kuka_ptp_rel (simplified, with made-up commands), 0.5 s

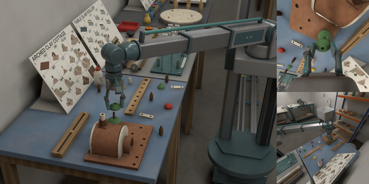R joints 39 97 237 237 0 -97 -70, 774 -577 125, 0 0 -100, 52 -85 0, 46. Torso joints 592. Base. Camera 1973 -141 942, -83 -23 -51, -27 96 0

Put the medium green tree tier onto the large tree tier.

PTP_REL {A1 0.01, A2 -0.12, A3 0.1, A4 0.1, A5 0.00, A6 0.11, A7 -0.01}
GRIP(36.4)
